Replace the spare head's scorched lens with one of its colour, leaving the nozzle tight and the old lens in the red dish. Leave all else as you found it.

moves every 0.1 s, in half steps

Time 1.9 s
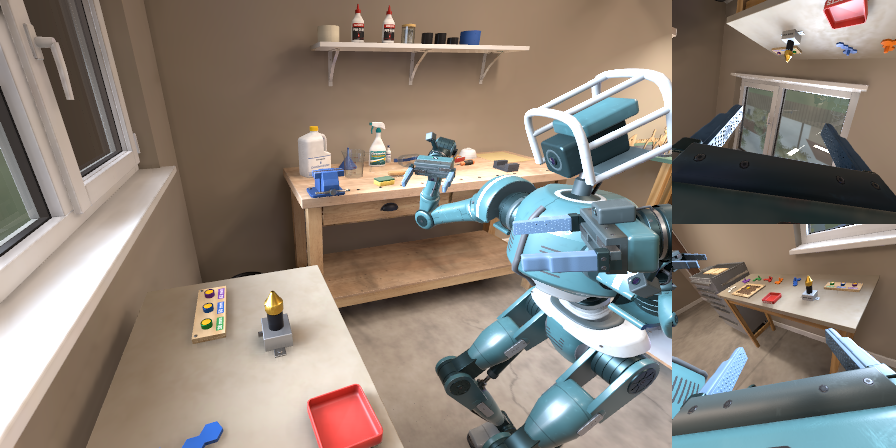C524 R564572479453537420414501551110e591623547 L565552351410526535463496407110e645599300

hold
R500498500 L500496500
R500490500e500490500 L500490500e500490500
R500478500e500478500 L500480500e502478501
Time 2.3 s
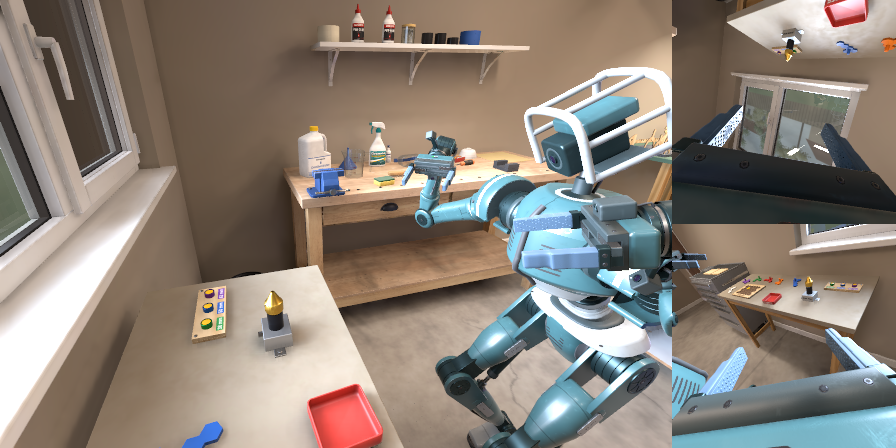C524 R564571479453537420414501551110e591622547 L565551351410526535463496407110e645598300

R500468500e501468498 L500468500e500468500
R500460500e500460500 L500458500e498460499
R500452500e499450504 L500452500e498452499
R500450500e500446506 L500450500e498450499
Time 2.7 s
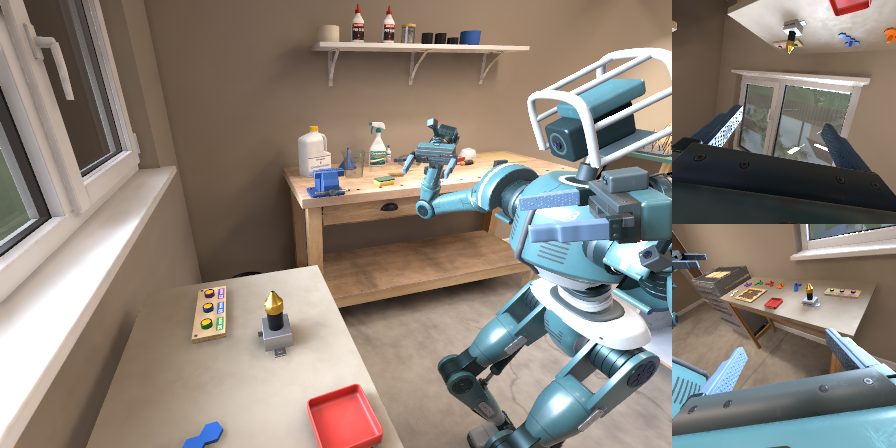C524 R564561479453537420414501551110e591613548 L566541351410526535463496407110e645589300

R500456500e501454503 L500454500e498456499
R500460500e500460500 L500460500e500460500
R500460500e498460499 L500460500e500462500
R500462500e498462499 L500462500e500462500
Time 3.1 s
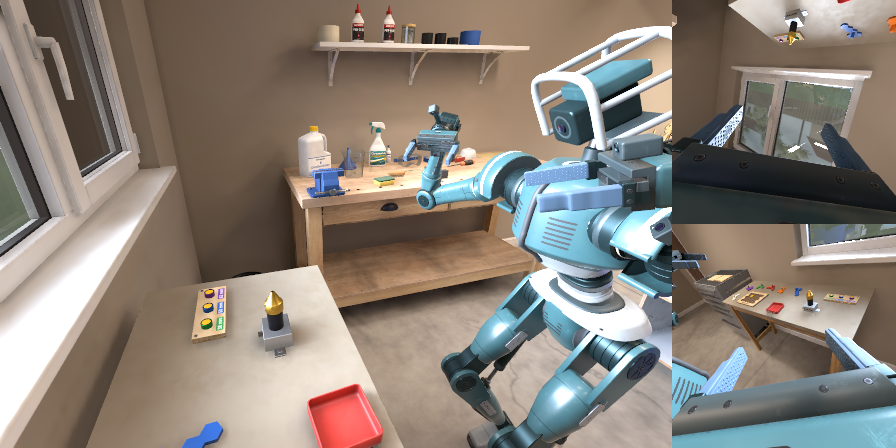C524 R564553479453537420414501551110e591603548 L566533351410526535463496407110e645579300

R500464500e501464498 L500464500e500464500
R500462500e501462498 L500462500e500462500
R500458500e500460500 L500458500e500458500
R500460500e501462498 L499462502e500460500
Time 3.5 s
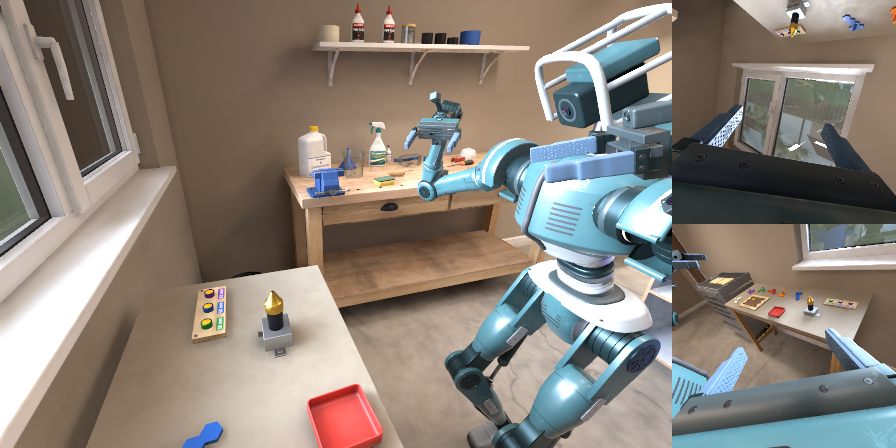C524 R564543479453537420414501551110e591595548 L566523351410526535463496407110e645570300

R500458500e500458500 L500458500e500458500
R500458500e500458500 L500458500e500458500
R500460500e500460500 L500460500e502458501
R500460500e500460500 L500460500e500460500
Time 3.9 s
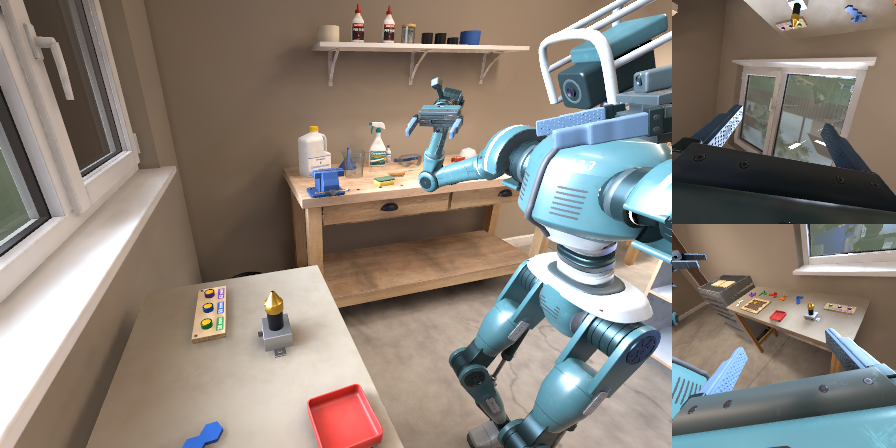C524 R564535479453537420414501551110e591585548 L566515351410526535463496407110e645561300

R500460500e500460500 L500460500e500460500
R500460500e500460500 L500460500e500460500
R500462500e501464498 L500462500e500462500
R500464500e500466496 L500464500e502464501
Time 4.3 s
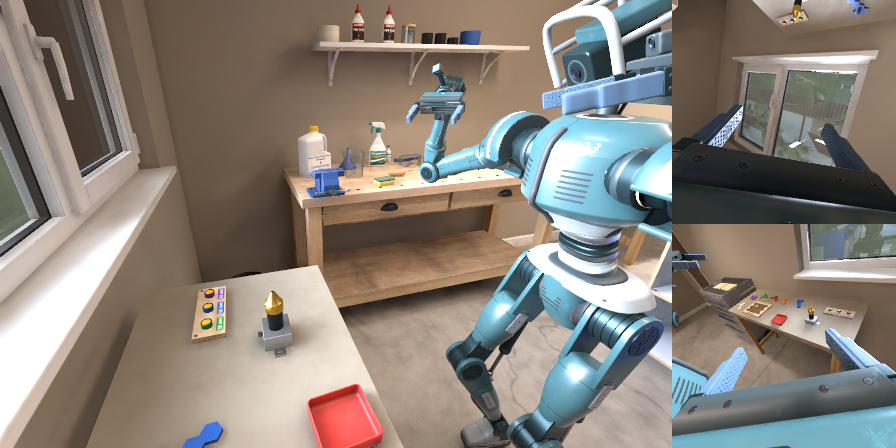C524 R564526479453537420414501551110e591577548 L566506351410526535463496407110e645552300

R500470500e501474492 L500470500e504468501
R500480500e502482494 L500480500e504478501
R500490500e501492498 L500490500
hold
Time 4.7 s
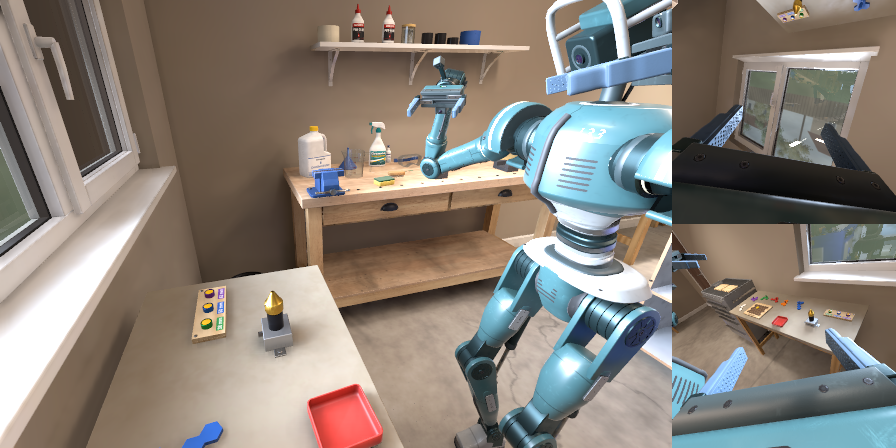C524 R564521479453537420414501551110e591572547 L566501351410526535463496407110e645547300

hold
hold
B504499501
R500500500 B513498502
B525497504
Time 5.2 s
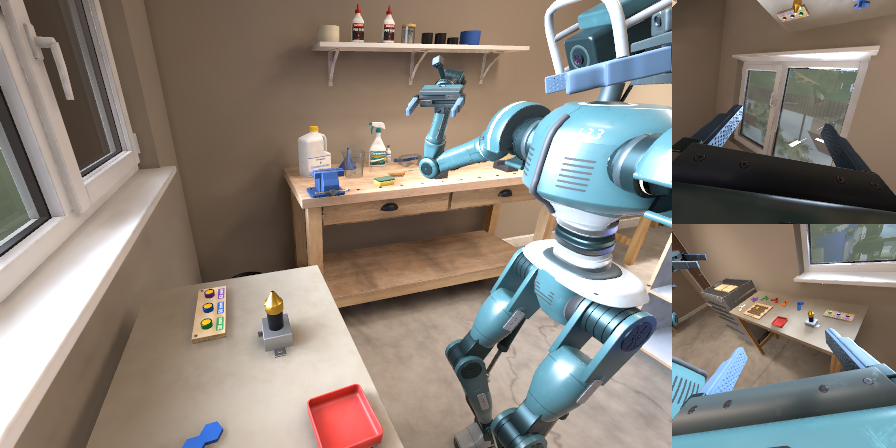C524 R564521479453537420414501551110e588572546 L565501351410526535463496407110e643547300

B536495507
B546493509
B554492509
B559492510
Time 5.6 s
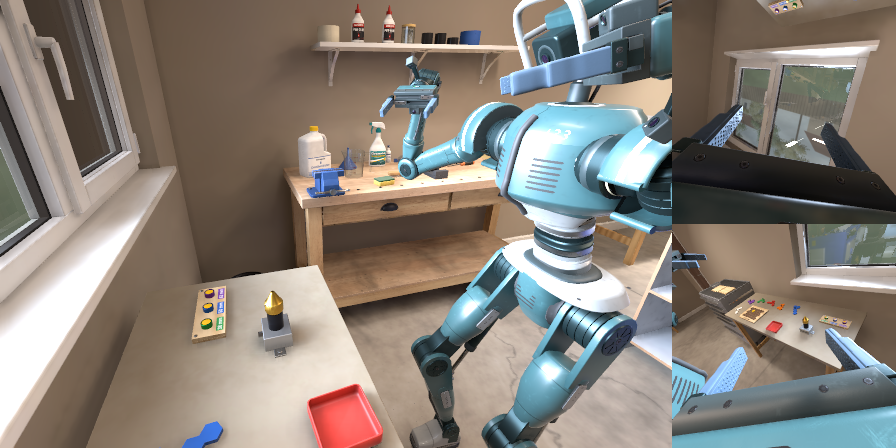C524 R542521475455537419413501549110e566572544 L546501348409526532466496406110e627547299

B562492511
B563492512
B562491512
B558492511
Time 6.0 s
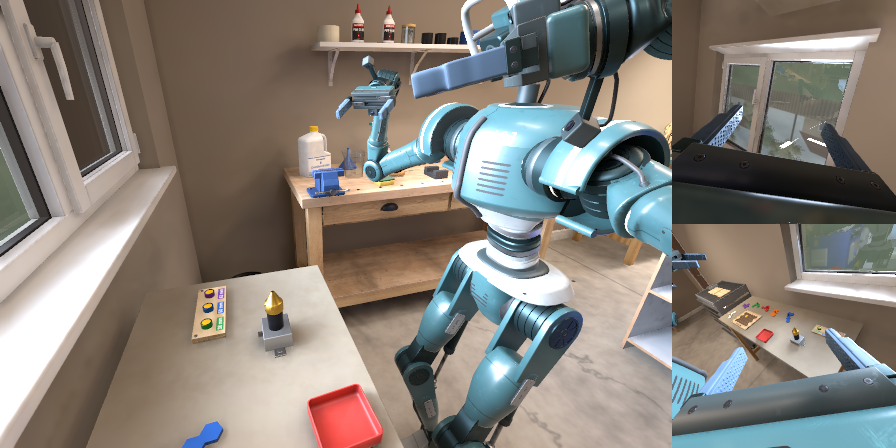C524 R516521470458537417411501546110e534572538 L524501342408526529469496405110e604547296

B553493509
B545494508
B536495507
B525496505
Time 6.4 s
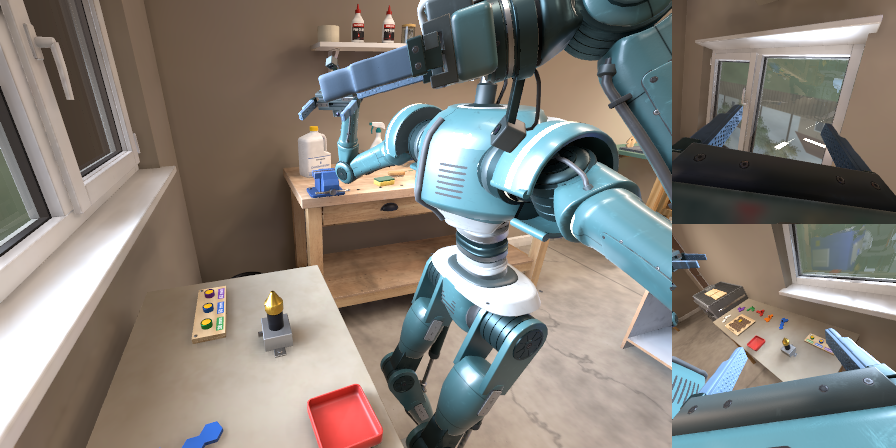C524 R492521464460537416410502544110e511572534 L504501337407526527471496404110e587547293

B514498502
hold
hold
hold
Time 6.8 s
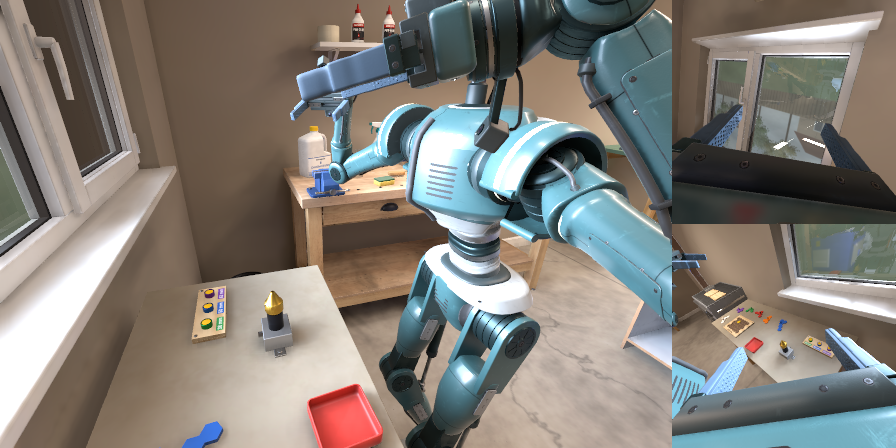C524 R487521463460537416410501543110e507572533 L500501336407526526472496404110e584547292

hold
hold
hold
hold
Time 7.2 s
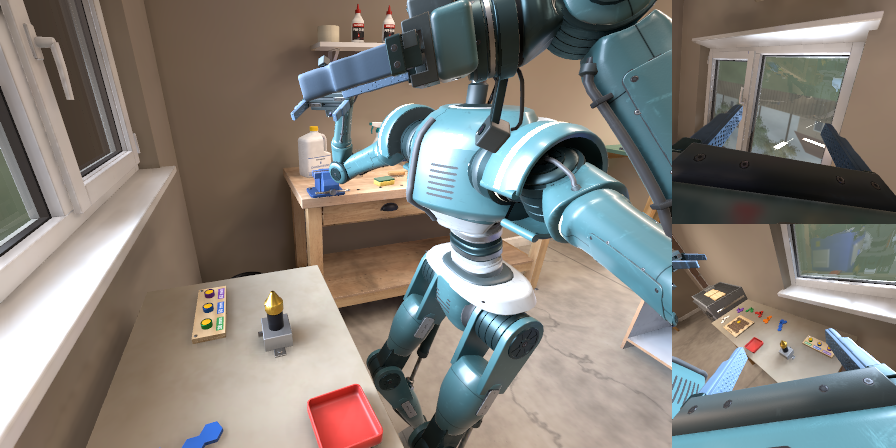C524 R487521463460537416410501543110e507572533 L500501336407526526472496404110e584547292

R497508497500500500460 L494516511495504496460
R492516493503500499460 L485536522489508490460
R488526487505502498460 L479554535483512483462
R485534484505502498461 L474566542477516481500
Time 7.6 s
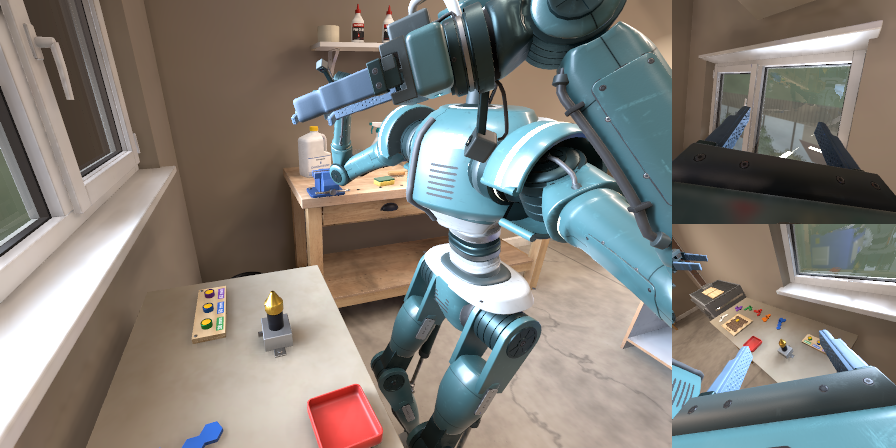C524 R485525461460539417410501544090e508574532 L497508340411535529466491406086e581547292

R482542480505502498500 L473572545475518480500
R480548478507502498500 L473572545478518479500
R481550476507504498500 L475570544478518479500
R479548475506504496500 L476570542475520480500
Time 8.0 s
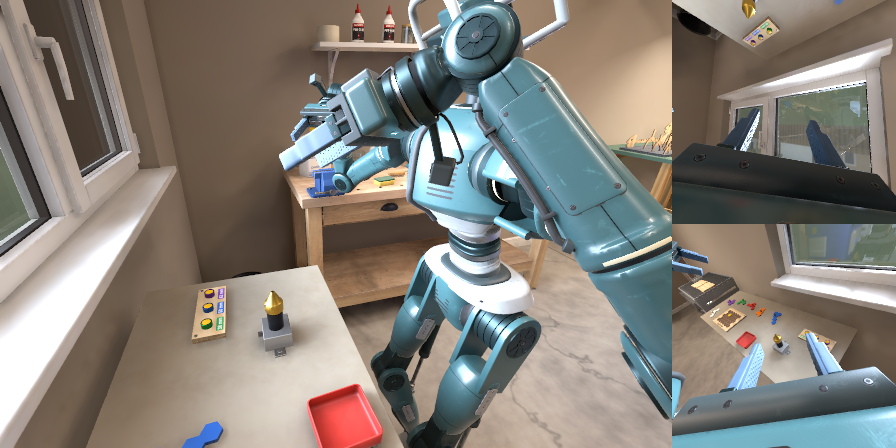C524 R482533457460543419411501545060e510580530 L492522349421551532453482413066e569548294

R477548477506502496500 L475570544477520481500
R476550478508502496500 L473570543477520481500
R476548478508502496500 L474568542476522483500
R479548477508502496500 L477568540476522483500
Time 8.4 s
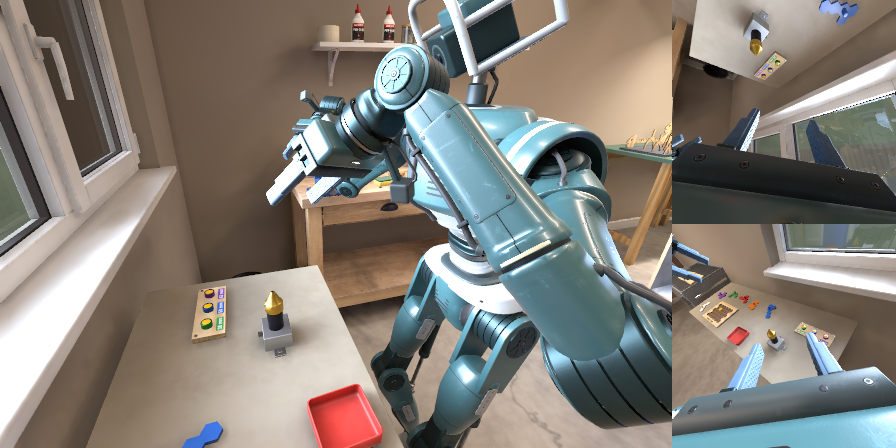C524 R476546451460549422412501547060e513584528 L485539360436570533435475428066e556551298

R481550476508504496500 L477568540477522481500
R483550477505504498500e511520487 L475566540479522482500
R482550479505504498500e510522484 L477566540478524484500
R480550478508502496500 L477566539478524484500
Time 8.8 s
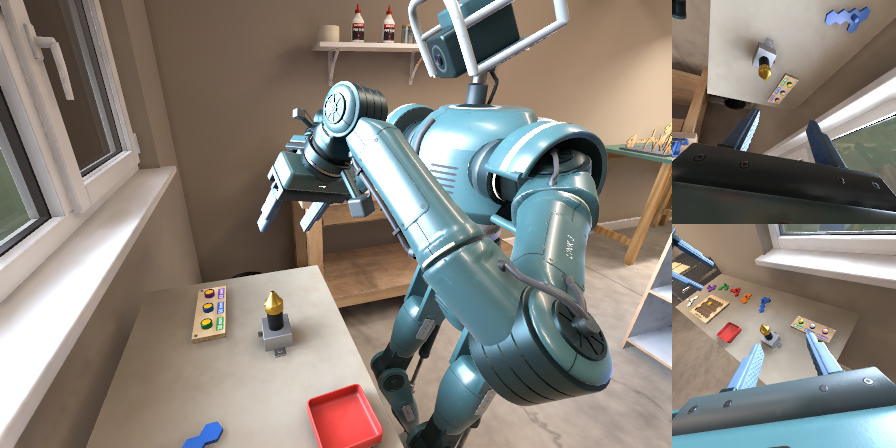C524 R472557446459553426413501549060e515588526 L480555369452583529420473446066e543553305

R479550475508502496500 L477564539478524484500
R479548477507504498500 L475564538480524484500
R480548478505504498500 L475564538481524482500
R480550478506502496500 L475562538481524482500
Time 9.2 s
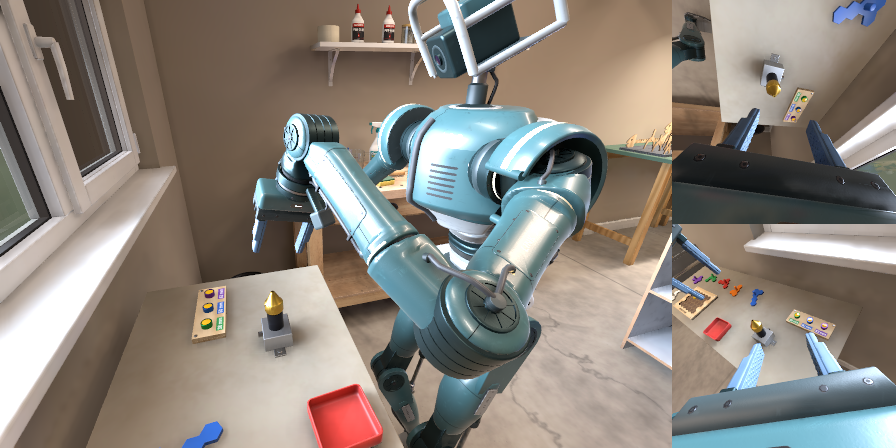C524 R467568441459558430414500551060e516590524 L474569378469592523409478466066e532554314

R480550478508502496500 L476562536480524484500
R479548477508502496500 L477562534480524484500
R481548476506502496500 L481562529480526484500
R481548476506504496500 L482560525480526484500
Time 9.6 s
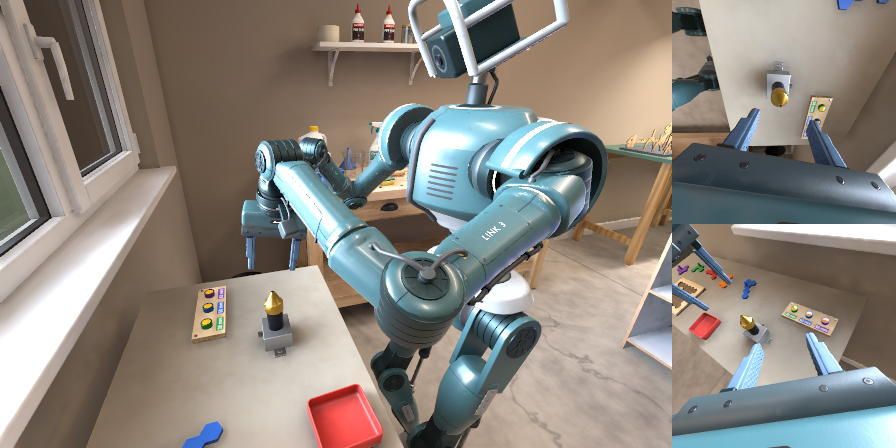C524 R463579435460563433415500552060e516593520 L469583386485598513402487487066e523555324

R480548478506504496500 L489558517483524483500
R480546478505502498500 L494554511485524484500
R483540481505502498500e500514477 L499544504488520487500
R487532484505502498500 L500528500490518492500
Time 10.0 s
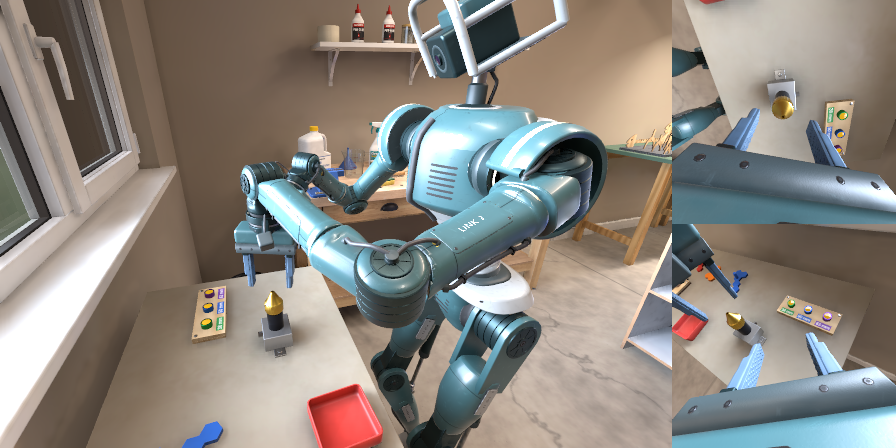C524 R459588431460566437416500554060e515596516 L468594389498600503400497505066e518556333

R491524488 L501514498495540496500
R494516493503500499500 L500504500498566499500
L500500500500582500500
R498502499 L500498500500588500500
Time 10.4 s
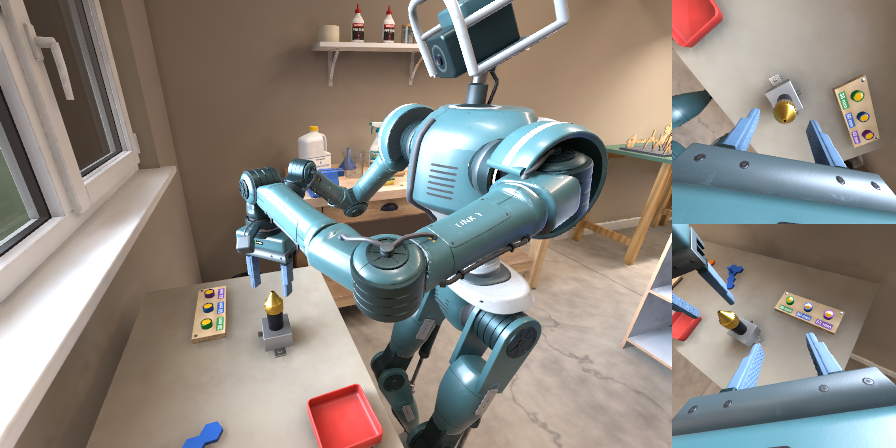C524 R457593429460568439416500554060e515597514 L468597389500600500413500549066e517554333

L500500500501592498500
L500500500501592498500
L501498498500586500500
L501500498500576500500
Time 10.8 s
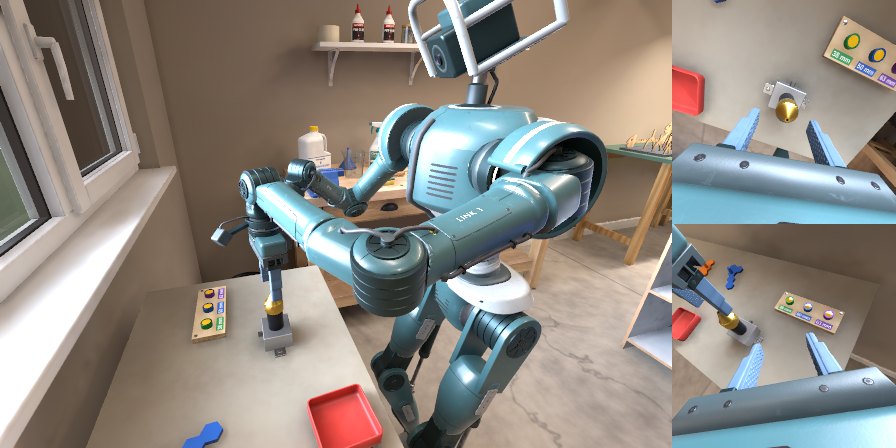C524 R457593429460568439416500554060e515597514 L468597389500600500463500593066e517551332

L500500500500546500500
hold
hold
L499508502500506500490
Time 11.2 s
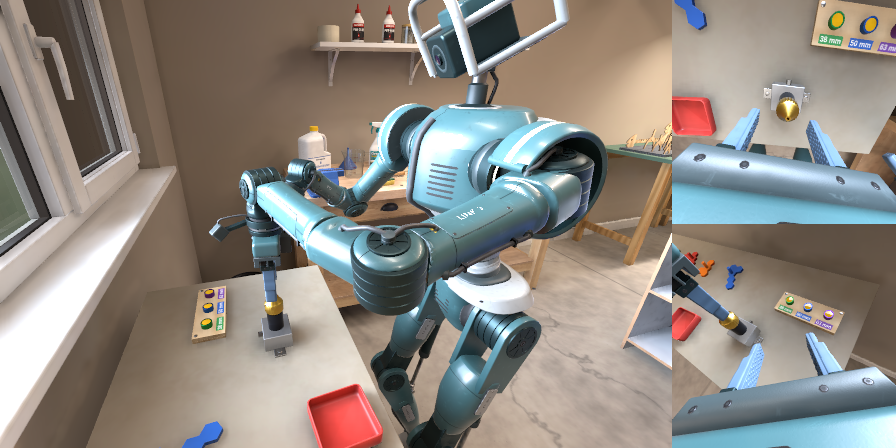C524 R457593429460568439416500554060e515597514 L468597389500600500483500599066e517551332

L499518504500514500500
L500528504498522499500
L500534506500526500500
L500540506501528498500
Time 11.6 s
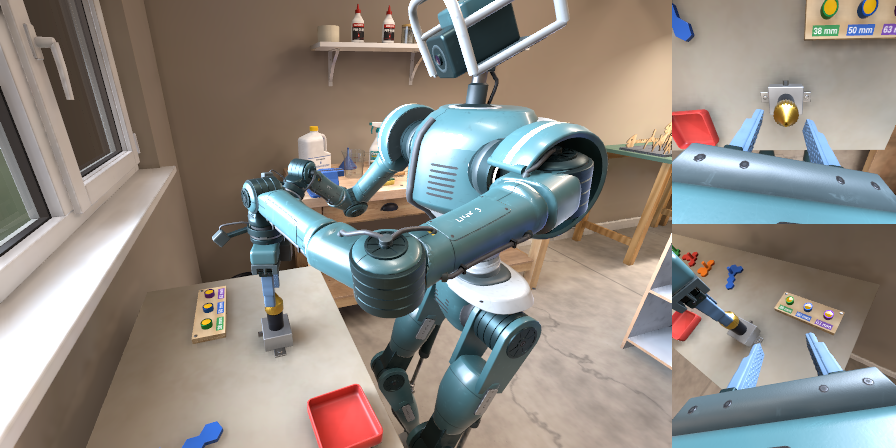C524 R457593429460568439416500554060e515597514 L468602390500600500498500600056e517553333

L501542503501526498500
L499534502500520500500
L500524500500514500500
L500512500500508500500
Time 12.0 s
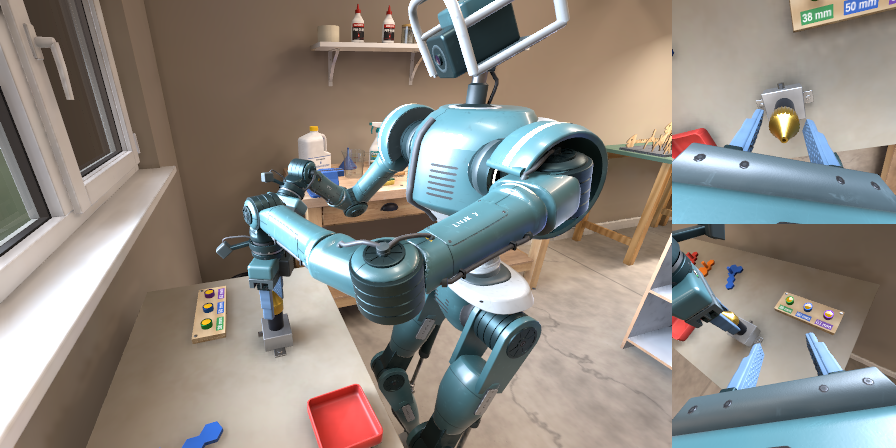C524 R457593429460568439416500554060e515597514 L468610391500600500514500599056e517556334

L500504500
hold
hold
L500500500500500500460
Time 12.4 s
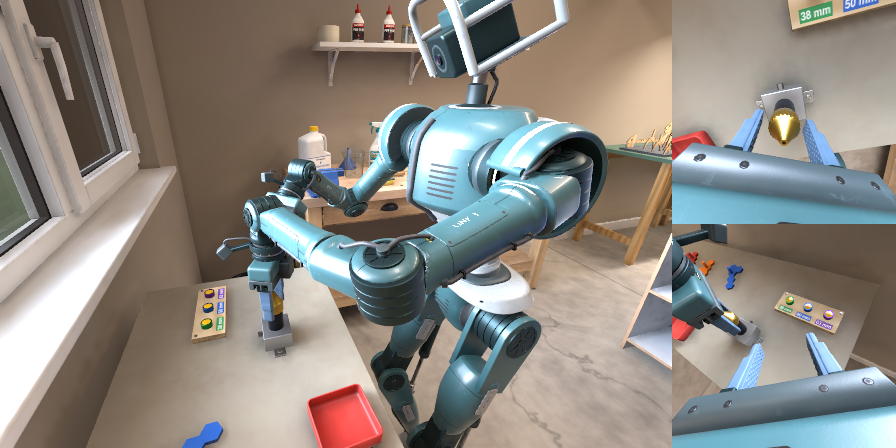C524 R457593429460568439416500554060e515597514 L468610391500600500516500599056e517556334

L500500500500500500460
L500500500500500500460
L500500500500500500460
L500500500500500500461
